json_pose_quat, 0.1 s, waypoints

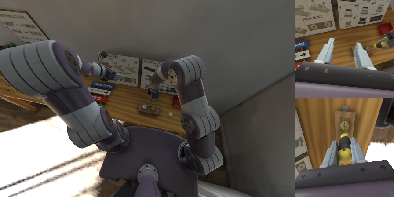R 406 47 221, 1 -1 -100, -97 -23 0, 31. L 418 298 408, 61 -27 -74, -41 -91 0, 50. Base. Camera 8 15 874, 51 10 -86, 20 -98 0
{"right": {"position": [0.406, 0.047, 0.221], "rotation": [0.002, 0.785, -0.619, 0.005], "gripper": 0.031}, "left": {"position": [0.418, 0.298, 0.408], "rotation": [0.073, 0.913, -0.195, 0.351], "gripper": 0.050}, "base": [0.000, 0.000, 0.000]}

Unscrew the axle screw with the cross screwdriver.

{"right": {"position": [0.405, 0.047, 0.219], "rotation": [0.005, 0.861, -0.508, 0.003], "gripper": 0.021}, "left": {"position": [0.418, 0.298, 0.409], "rotation": [0.072, 0.915, -0.198, 0.345]}}
